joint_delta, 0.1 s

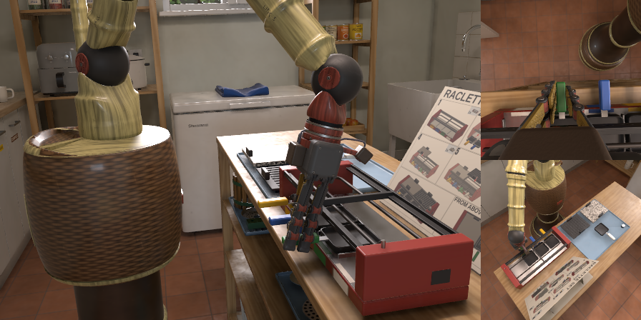R joints 53 29 36 71 -14 54 139, 354 -517 56, -26 0 -97, 4 100 -1, 19. Torso joints 251. Camera 113 -1204 408, 20 94 -28, 97 -22 -4

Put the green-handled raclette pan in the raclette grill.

R499500500500501499501517
